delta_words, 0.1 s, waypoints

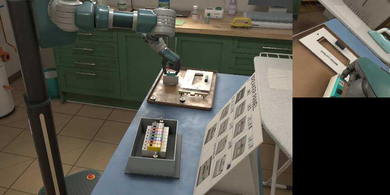R 125 626 1400, 0 100 0, 99 0 -17, 26, tips 15 16 124, 15 71 126, 6 44 71, -10 40 63, -21 40 57. Base. Camera 695, 0 48 88, 100 1 0

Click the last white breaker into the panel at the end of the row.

R up 1 cw 1 close 14t501519496i502482495m500500497r500500497l501501498 B500500500
